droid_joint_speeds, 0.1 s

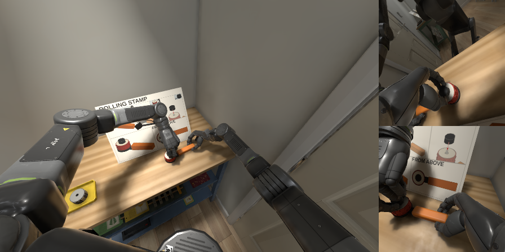R joints 52 -4 -53 33 85 -50 -22, 535 111 19, -37 42 -83, 76 66 0, 23, tips 15 28 124, 23 65 125, 6 66 125, -11 43 56, -22 42 50. L joints 73 35 -98 64 122 -80 -115, 446 206 52, 1 -1 -100, 71 71 -1, 22, tips 15 -28 124, 23 -66 125, 6 -64 125, -10 -43 56, -22 -42 51. Torso joints 386. Base. Camera 73 20 660, 68 15 -71, 22 -98 0

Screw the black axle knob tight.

[0.00, 0.00, 0.00, 0.01, 0.00, 0.00, 0.01, 0.93, 0.000, 0.000, 0.000, 0.000, 0.000, 0.000, 0.000, 0.000, 0.000, 0.000, 0.000, 0.000, 0.000, 0.000, 0.000, 0.09, -0.55, -0.17, -0.31, -0.65, -0.79, -1.40, 0.93, 0.000, 0.000, 0.000, 0.000, 0.000, 0.000, 0.000, 0.000, 0.000, 0.000, 0.000, 0.000, 0.000, 0.000, 0.000, 0.000, 0.000, 0.000, 0.00]
